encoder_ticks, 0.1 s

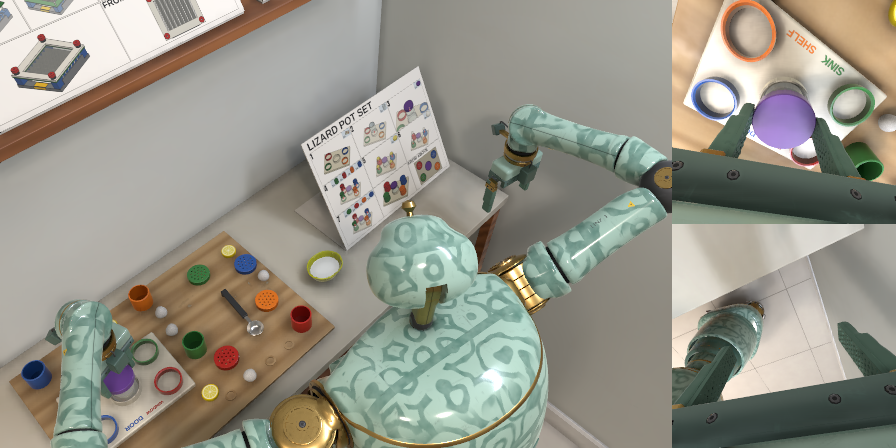R joints 40 130 -26 124 152 -94 39, 305 -458 185, -1 1 -100, 0 -100 -1, 110. L joints 107 78 -90 102 132 -117 93, 457 448 87, 0 0 -100, 48 -88 0, 62. Torso joints 259. Base. Camera -231 405 1199, 52 -37 -77, -58 -81 0
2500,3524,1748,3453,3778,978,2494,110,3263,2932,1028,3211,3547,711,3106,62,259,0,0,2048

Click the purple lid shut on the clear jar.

2500,3524,1748,3453,3778,978,2494,110,3268,2931,1030,3211,3556,701,3114,73,259,0,0,2048
